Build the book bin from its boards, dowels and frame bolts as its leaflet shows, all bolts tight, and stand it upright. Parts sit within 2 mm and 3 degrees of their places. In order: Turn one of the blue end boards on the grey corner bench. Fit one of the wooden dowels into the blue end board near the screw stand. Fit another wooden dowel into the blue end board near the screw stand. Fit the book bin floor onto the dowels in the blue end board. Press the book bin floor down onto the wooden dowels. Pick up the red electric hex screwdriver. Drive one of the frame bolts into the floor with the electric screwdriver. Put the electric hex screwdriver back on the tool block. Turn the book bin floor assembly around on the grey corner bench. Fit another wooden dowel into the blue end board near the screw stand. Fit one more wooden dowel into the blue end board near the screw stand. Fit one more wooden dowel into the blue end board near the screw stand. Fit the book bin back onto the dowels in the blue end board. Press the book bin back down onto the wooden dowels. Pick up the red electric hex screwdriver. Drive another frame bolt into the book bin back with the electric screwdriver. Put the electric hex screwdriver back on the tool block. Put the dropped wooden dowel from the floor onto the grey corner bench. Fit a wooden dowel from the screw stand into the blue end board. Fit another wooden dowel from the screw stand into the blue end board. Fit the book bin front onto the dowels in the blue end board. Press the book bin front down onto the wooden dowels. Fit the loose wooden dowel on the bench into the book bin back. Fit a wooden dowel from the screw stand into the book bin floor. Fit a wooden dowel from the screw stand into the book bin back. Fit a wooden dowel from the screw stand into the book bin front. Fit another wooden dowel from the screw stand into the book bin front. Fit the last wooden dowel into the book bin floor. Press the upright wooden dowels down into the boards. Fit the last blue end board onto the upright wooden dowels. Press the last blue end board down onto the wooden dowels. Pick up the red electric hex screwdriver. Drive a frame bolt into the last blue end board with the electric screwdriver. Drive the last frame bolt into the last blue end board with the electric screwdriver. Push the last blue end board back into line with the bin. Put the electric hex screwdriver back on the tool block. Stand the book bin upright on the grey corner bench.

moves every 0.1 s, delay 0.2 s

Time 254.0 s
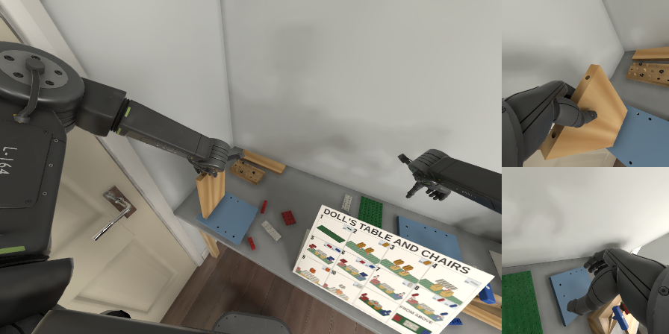C547 R648633342505600499599495515064t513501604i517578605m503577605r489578602l477579590e620561267 L467622353500600500557500418011t520464604i518437607m503444608r489452601l477430592e426529310

L489508502e489515500
L486508503
L485508504e489514499
L485507504500501500500e487515498
L486507503e488515498
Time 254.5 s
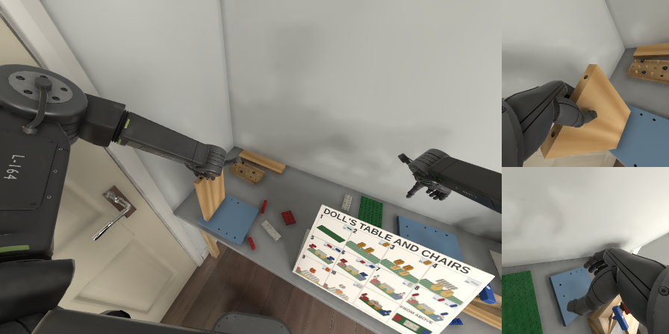C547 R648633342505600499599495515064t513501604i517578605m503577605r489578602l477579590e620561267 L464627354500600500557500418011t521464604i518437607m503444608r489452601l477430592e423535310

L490504501
hold
L498499499
hold
hold
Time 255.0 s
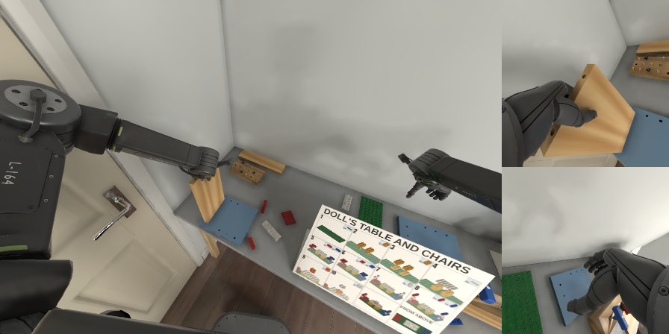C547 R648632342505600499599495515064t513501604i517578605m503577605r489578602l477579590e620561267 L460630355501600500556499417010t521463604i518436607m503444608r489452602l477430592e418540309

R498499489 L500500499t498477487i500512498m500509497r500498500
R496499480 L500499499t499492497i500504500m500503499r500499500
R496498472 L500497499t500501500i500499500m500499500l500499500
R496498470 L500494499t500502500i500499500l500498500
R496499470 L500488499t499502500i500499500m500498500r500499500l500497500
R496499471 L499481498t499502500i500498500m500498500r500498500l500497500
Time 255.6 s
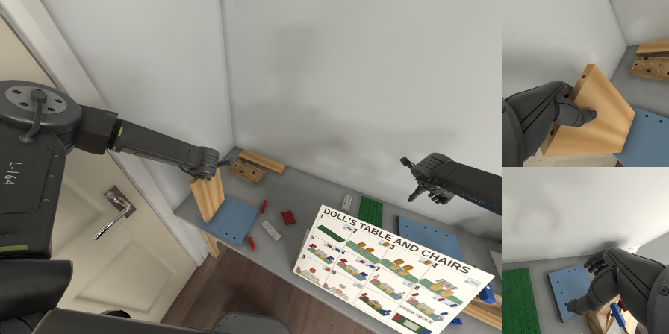C547 R648632337506600499599495515064t513501604i517578605m503577605r489578602l477579590e623561262 L460630356501600500556499417012t522464604i518435608m503443608r489450602l477430592e418540310

R496499471 L499473498t498507500i500497499m500495499r500495500l500496500
R496499471 L499467498t495515500i500495498m500493498r500490500l501494498
R495499470 L499463499t494520501i500494498m500490498r500485500l501490496
R496499472500500500500 L499464499t494521500i500490498m500487498r500482500l500488494
R497499480 L499474499t496517500i500492499r500487501
